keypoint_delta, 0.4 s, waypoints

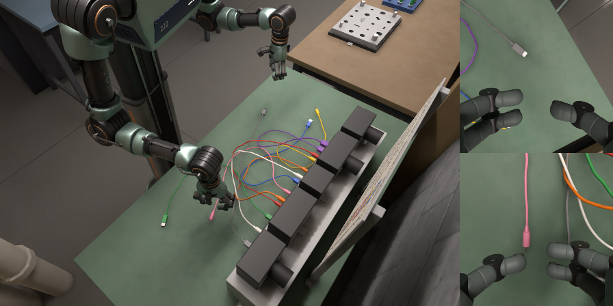R -61 870 404, 4 100 -3, 98 -5 -19, 19, tips 0 -18 130, 12 18 131, -12 17 131. L 167 783 928, 0 100 0, -22 0 98, 26, tips 0 22 130, 12 -21 130, -12 -21 130. Base. Camera 954, -1 82 57, 100 2 0

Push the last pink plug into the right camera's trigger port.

R486541499498501502505500493t500500500i500501499m500501500 L500500500502500495500500504t500499500i500500500m500500500 B500500500
